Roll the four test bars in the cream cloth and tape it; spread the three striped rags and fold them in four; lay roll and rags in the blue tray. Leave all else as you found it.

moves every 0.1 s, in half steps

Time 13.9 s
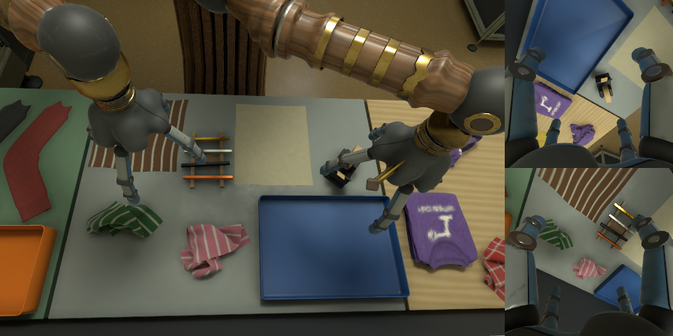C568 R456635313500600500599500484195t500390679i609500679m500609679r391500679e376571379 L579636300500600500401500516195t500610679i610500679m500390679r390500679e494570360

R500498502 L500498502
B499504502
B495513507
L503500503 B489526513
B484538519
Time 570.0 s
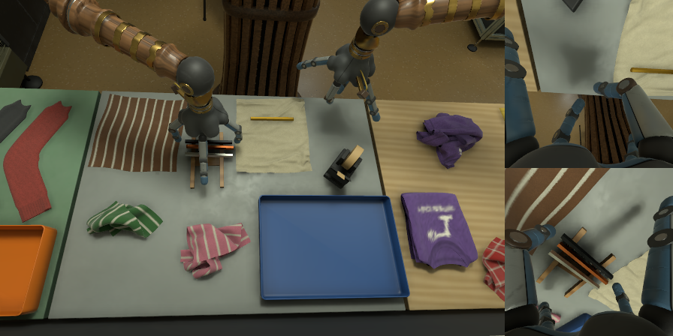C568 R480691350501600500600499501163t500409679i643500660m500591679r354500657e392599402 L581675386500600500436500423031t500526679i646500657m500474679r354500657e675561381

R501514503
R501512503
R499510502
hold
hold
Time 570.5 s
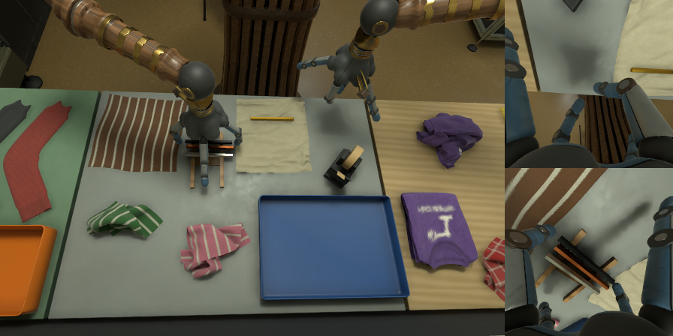C568 R480694350500600500600500501163t500409679i643500660m500591679r354500657e392601403 L581675386500600500436500423031t500526679i646500657m500474679r354500657e675561381

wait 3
R501498503
hold
hold
R502500501
hold
Rt500503500i503500497m500497500
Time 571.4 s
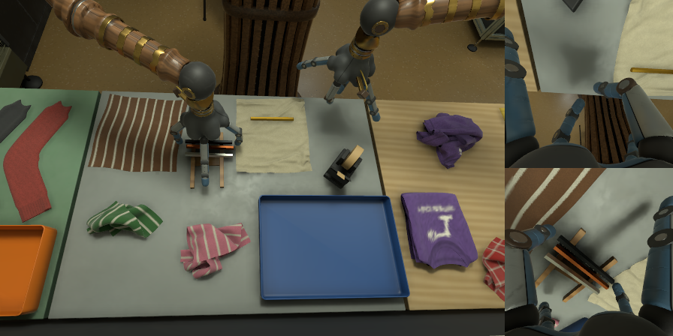C568 R480694350500600500600500501163t500409679i643500660m500591679r354500657e393601402 L581675386500600500436500423031t500526679i646500657m500474679r354500657e675561381

Rt500508500m500492500
Rt500511500m500488500
Rt500499500m500498500r501500500
Rt500502501i502500498m500494501r502500502
Rt500508501i498500501m500487501r506500505
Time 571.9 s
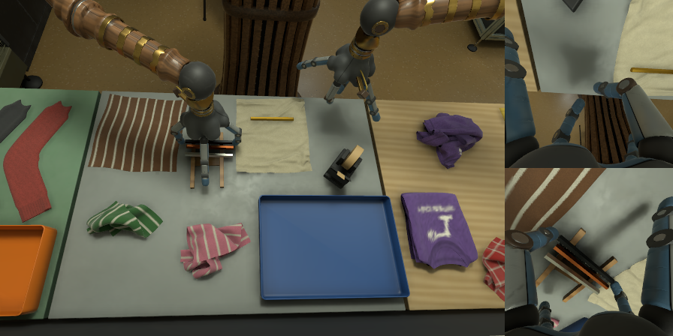C568 R480694350500600500600500501147t500416679i641500662m500583679r355500658e393601402 L581675386500600500436500423031t500526679i646500657m500474679r354500657e675561381

Rt500514500i495500504m500480500r508500506
Ri494500505r508500506
Rt500514499i495500503m500480499r508500506
Ri496500502r508500505
Ri497500502r508500505
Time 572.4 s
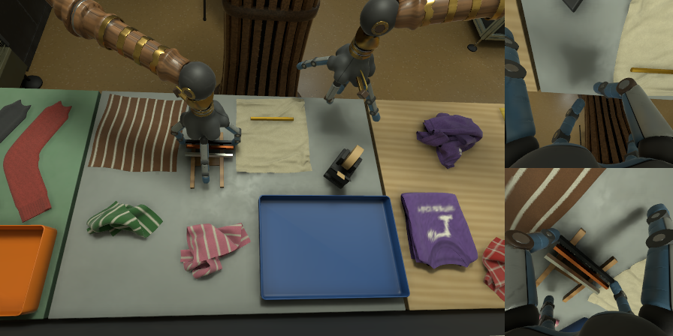C568 R480694350501600500600499501144t500418679i630500670m500582679r369500668e393601402 L581675386500600500436500423031t500526679i646500657m500474679r354500657e675561381

Ri492500505r508500505
Rr508500505
Ri495500503r508500505
Ri497500501r509500504
R499496502
